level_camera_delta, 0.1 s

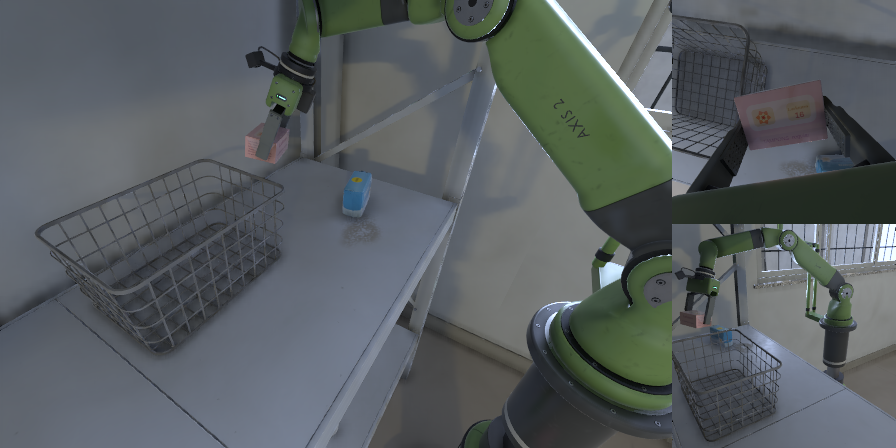R -123 248 607, -40 92 3, 12 2 99, 86. Camera 427, 2 59 81, 100 -3 0

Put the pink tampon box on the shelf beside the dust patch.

R544516529500497503498
